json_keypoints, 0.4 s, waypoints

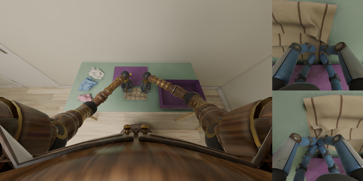R 615 -102 814, -1 0 -100, 71 70 0, 10, tips 0 -17 174, 13 0 172, 0 13 173, -13 0 173. L 627 103 816, 0 0 -100, -70 71 0, 23, tips 0 21 177, 21 0 177, 0 -21 177, -21 0 177. Base. Head 0 62. Camera 101 0 1786, 47 0 -89, 0 -100 0
{"right": {"points": [616.0, -102.1, 934.0, 604.7, -112.8, 814.0, 626.0, -91.7, 813.9], "thumb": [0.0, -16.6, 174.1], "index": [12.7, -0.2, 172.5], "middle": [0.2, 12.9, 172.8], "ring": [-12.8, -0.3, 172.5]}, "left": {"points": [626.4, 103.4, 936.4, 611.6, 118.7, 816.4, 641.7, 88.2, 816.5], "thumb": [0.0, 21.2, 176.7], "index": [21.4, 0.1, 176.9], "middle": [0.2, -21.3, 176.9], "ring": [-20.9, 0.4, 176.9]}, "base": [0.0, 0.0, 0.000], "head": [0.000, 1.083]}

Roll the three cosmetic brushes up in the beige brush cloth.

{"right": {"points": [615.7, -101.9, 933.3, 602.0, -114.8, 813.3, 628.2, -88.9, 813.2], "thumb": [0.0, -19.9, 176.9], "index": [17.1, -0.4, 175.5], "middle": [0.2, 17.9, 175.9], "ring": [-17.7, -0.3, 175.6]}, "left": {"points": [626.3, 103.2, 934.0, 608.5, 121.3, 813.9, 644.3, 85.1, 814.0], "thumb": [0.0, 26.4, 180.1], "index": [24.9, 0.1, 178.7], "middle": [0.2, -25.0, 178.6], "ring": [-24.6, 0.4, 178.6]}, "base": [0.0, 0.1, 0.000], "head": [0.002, 1.083]}
